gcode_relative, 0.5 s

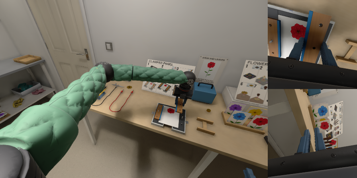R 557 -366 26, 100 6 0, 0 0 100, 12. L 822 -6 107, 0 0 -100, 7 -100 0, 41. Base. Head 25 35. Camera 139 34 663, 74 35 -58, 42 -91 0

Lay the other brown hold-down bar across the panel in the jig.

T2 G91 G1 X-9.1 Y-6.5 Z-3.5 A0.0 B0.1 C-0.5 S30.0
